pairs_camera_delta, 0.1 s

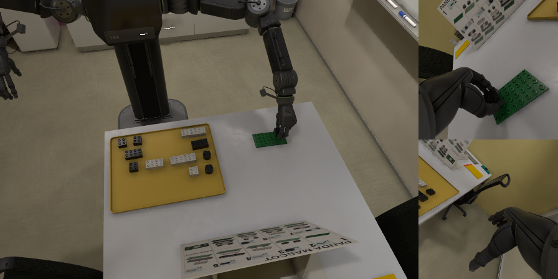R -602 -172 914, -1 58 82, 20 80 -57, 81, tips 13 -10 103, 18 89 104, 3 90 105, -11 90 102, -24 88 86. L 274 -33 1140, -2 58 81, -17 -80 57, 26, tips 13 -19 104, 19 -57 105, 5 -58 105, -8 -35 47, -18 -35 43. Base. Camera 1709, 1 -58 -81

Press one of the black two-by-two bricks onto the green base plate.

R: position x=+0 y=+0 z=+0 thumb thumb_x=+0 thumb_y=+0 thumb_z=+0 index index_x=+0 index_y=+0 index_z=+0 ring ring_x=+0 ring_y=+0 ring_z=+0 | L: position x=+3 y=+8 z=+13 rotation rx=+0.0 ry=+0.2 rz=-0.3 grip=-15 thumb thumb_x=+2 thumb_y=-22 thumb_z=-7 index index_x=-1 index_y=+14 index_z=-4 middle middle_x=+0 middle_y=+10 middle_z=-4 ring ring_x=+0 ring_y=+0 ring_z=+0 little little_x=+0 little_y=+0 little_z=+0 | base forward=+0 left=+0 turn_left=+0.0
